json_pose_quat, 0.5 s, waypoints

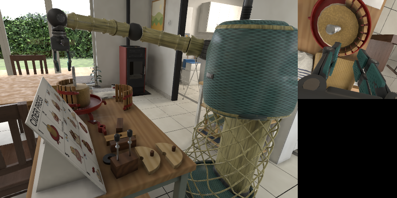R 963 -179 1066, 0 1 -100, 98 18 0, 40. Camera 783 795 1239, -27 -90 -35, -96 27 4
{"arm": {"position": [0.963, -0.179, 1.066], "rotation": [0.004, -0.640, -0.768, -0.004], "gripper": 0.040}}

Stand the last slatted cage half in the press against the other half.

{"arm": {"position": [0.778, -0.237, 1.035], "rotation": [0.190, -0.614, -0.751, -0.151]}}
